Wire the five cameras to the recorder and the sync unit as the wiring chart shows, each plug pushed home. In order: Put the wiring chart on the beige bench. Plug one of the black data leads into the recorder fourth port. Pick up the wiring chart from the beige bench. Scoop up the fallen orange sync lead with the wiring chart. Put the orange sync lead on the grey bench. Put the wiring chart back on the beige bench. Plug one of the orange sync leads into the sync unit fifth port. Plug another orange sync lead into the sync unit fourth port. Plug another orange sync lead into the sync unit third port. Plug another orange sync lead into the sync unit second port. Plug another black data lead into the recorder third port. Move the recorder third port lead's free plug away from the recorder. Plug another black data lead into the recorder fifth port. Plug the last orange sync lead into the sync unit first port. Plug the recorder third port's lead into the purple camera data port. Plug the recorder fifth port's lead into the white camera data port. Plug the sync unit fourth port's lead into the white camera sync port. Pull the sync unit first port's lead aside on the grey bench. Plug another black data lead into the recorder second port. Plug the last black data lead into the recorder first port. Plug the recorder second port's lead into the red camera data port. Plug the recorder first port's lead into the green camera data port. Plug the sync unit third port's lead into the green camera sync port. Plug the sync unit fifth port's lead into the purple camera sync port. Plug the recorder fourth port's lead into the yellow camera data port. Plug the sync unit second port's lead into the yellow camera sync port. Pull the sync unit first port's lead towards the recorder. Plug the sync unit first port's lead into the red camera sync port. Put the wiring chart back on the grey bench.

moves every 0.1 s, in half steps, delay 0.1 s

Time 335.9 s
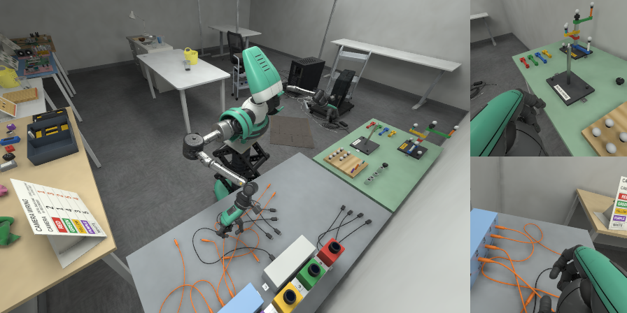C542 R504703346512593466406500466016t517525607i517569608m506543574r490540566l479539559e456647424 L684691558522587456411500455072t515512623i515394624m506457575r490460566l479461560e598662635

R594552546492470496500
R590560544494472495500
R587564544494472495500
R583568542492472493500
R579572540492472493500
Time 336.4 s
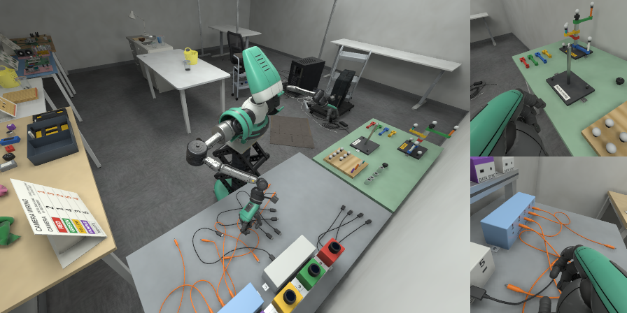C542 R527716357524590464417500444017t517525607i517569608m506543574r490540566l479539559e460655420 L684691558522587456411500455072t515512623i515394624m506457575r490460566l479461560e598662635

R570576534494472495500
R562574530495474494500
R546566523496484495500
R531550517498492497500
R515528509
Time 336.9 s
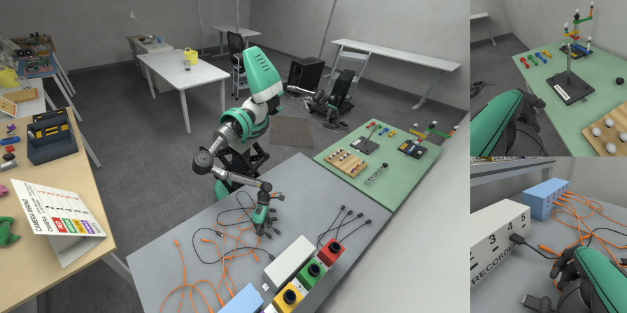C542 R545734365536587466431500427017t517525607i517569608m506543574r490540566l479539559e466667417 L684691558522587456411500455072t515512623i515394624m506457575r490460566l479461560e598662635

R505510504
hold
hold
hold
R500502497
R501506494
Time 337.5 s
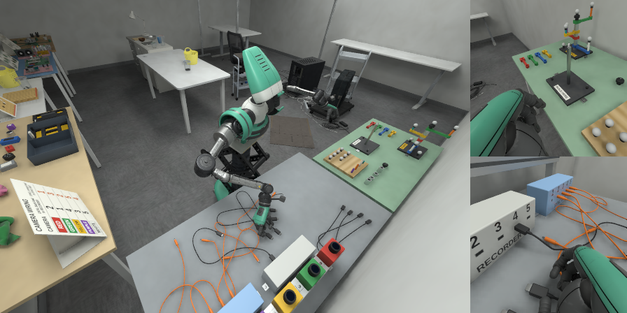C542 R547738366536587466432500427017t517525607i517569608m506543574r490540566l479539559e468670416 L684691558522587456411500455072t515512623i515394624m506457575r490460566l479461560e598662635

R502508493500502500500
R502508493
R503508490
R503508490502502499500
R502508493
